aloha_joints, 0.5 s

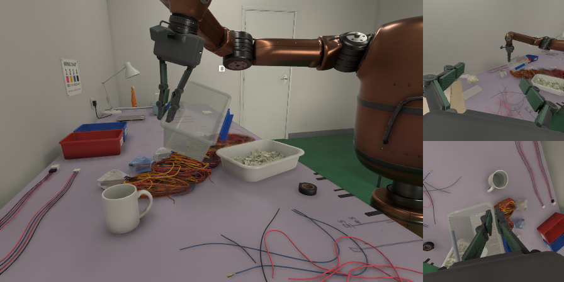R joints 61 77 -30 69 -116 107 -24, 603 -588 277, 7 -27 -96, 37 -89 27, 9. L joints 39 49 -4 107 -67 56 -58, 552 104 475, 31 -95 -7, -89 -27 -38, 138. Torso joints 392. Camera 1030 -198 373, -81 -50 -29, -52 85 -1
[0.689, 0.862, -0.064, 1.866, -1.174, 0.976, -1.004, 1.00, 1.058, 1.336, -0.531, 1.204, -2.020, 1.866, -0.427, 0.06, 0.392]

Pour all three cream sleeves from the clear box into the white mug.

[0.689, 0.861, -0.064, 1.865, -1.173, 0.977, -1.006, 1.00, 1.250, 1.197, -0.748, 1.013, -2.321, 1.773, -0.794, 0.00, 0.392]
